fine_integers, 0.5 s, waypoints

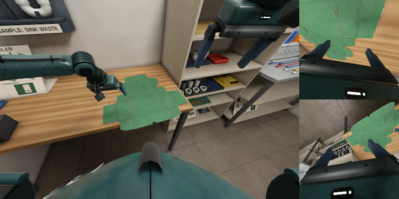R 372 -189 340, 22 1 -98, 0 100 1, 110. L 489 188 121, 37 -10 -92, -3 99 -12, 110. Base. Head 0 45. Camera 111 1 459, 71 0 -71, 1 -100 0
37159,-18936,34034,-21,29220,101,11000,48869,18841,12131,-688,27615,-1583,11000,0,0,0,57,7849

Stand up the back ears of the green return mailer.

37162,-18924,34016,-20,29223,109,11000,50571,18309,12731,-166,26693,-109,11000,-2,-4,-1,51,7849
